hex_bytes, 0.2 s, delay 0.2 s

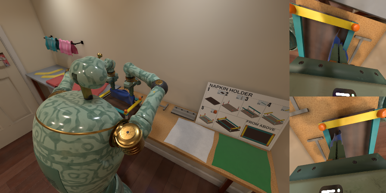R -102 556 834, 0 100 1, -51 1 -86, 2. L -265 563 937, 0 100 1, 51 -1 86, 2. Base. Camera 687, 0 57 82, 100 0 0

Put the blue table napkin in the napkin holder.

80089E890800800800FAF7FE765886800800800FE9800800800
